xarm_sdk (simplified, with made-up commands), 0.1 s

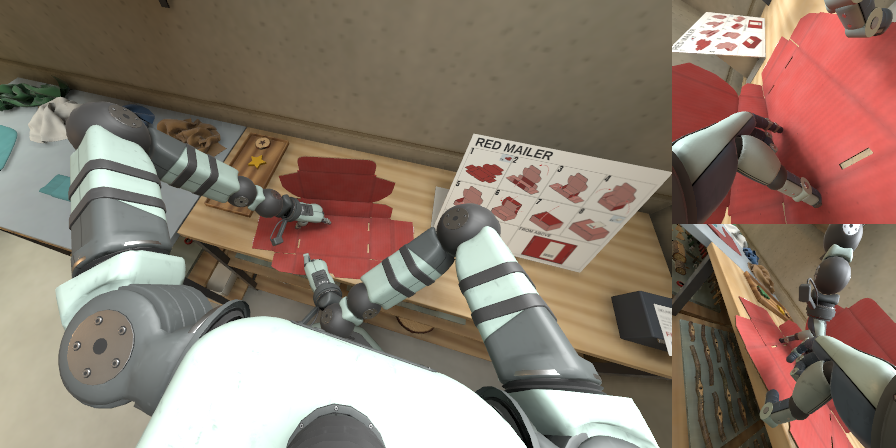R 282 142 806, 29 23 -93, 73 58 37, 29, tips 13 11 91, 13 68 91, 5 37 63, -8 34 55. L 431 192 791, 17 6 -98, -45 89 -2, 62, tips 13 13 102, 13 -87 104, 5 -37 63, -8 -34 55. Base. Head 18 62. Camera 110 21 1462, 45 14 -88, 30 -95 0
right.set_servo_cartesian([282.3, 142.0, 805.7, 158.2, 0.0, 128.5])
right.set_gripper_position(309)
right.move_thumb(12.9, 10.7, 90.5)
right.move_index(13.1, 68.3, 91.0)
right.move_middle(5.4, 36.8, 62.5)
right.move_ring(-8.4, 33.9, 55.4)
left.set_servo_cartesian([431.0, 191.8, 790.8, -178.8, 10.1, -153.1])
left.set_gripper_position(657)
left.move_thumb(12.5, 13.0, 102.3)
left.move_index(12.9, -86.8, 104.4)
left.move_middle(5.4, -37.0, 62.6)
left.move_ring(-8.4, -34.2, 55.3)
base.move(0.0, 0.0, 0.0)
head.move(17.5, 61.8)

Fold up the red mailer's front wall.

right.set_servo_cartesian([285.4, 141.5, 797.4, 157.8, 0.2, 128.5])
right.set_gripper_position(306)
right.move_thumb(12.8, 10.4, 90.3)
right.move_index(13.2, 68.1, 90.9)
right.move_middle(5.4, 36.8, 62.6)
right.move_ring(-8.3, 34.0, 55.4)
left.set_servo_cartesian([427.8, 195.6, 775.0, -180.0, 9.5, -153.5])
left.set_gripper_position(497)
left.move_thumb(17.1, -9.1, 106.3)
left.move_index(17.4, -74.7, 107.4)
left.move_middle(5.5, -37.1, 62.6)
left.move_ring(-8.4, -34.2, 55.2)
